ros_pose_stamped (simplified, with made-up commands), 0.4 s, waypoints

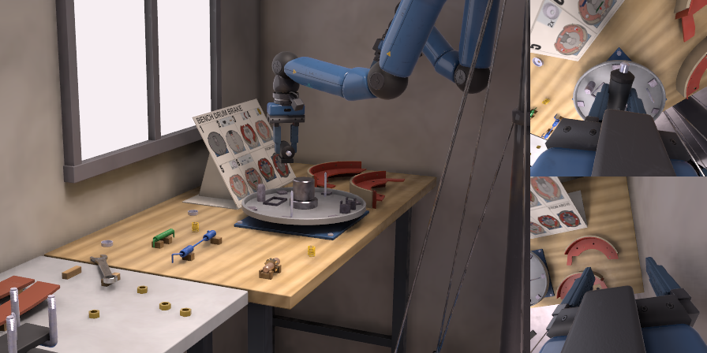R 428 -372 1091, 42 0 -91, 0 -100 0, 94. L 525 88 946, 0 0 -100, -83 -56 0, 34. Base. Camera -417 2200 1412, 42 -88 -23, -90 -43 0
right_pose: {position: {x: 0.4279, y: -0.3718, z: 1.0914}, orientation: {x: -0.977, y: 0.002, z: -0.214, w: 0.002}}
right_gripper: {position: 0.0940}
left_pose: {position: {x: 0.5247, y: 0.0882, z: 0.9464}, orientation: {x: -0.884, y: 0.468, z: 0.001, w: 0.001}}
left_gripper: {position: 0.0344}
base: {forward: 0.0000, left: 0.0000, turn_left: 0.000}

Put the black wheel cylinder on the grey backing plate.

right_pose: {position: {x: 0.4273, y: -0.3701, z: 1.0923}, orientation: {x: -0.977, y: 0.002, z: -0.214, w: 0.001}}
left_pose: {position: {x: 0.5153, y: 0.1598, z: 0.9315}, orientation: {x: -0.796, y: 0.606, z: 0.000, w: 0.000}}
left_gripper: {position: 0.0004}
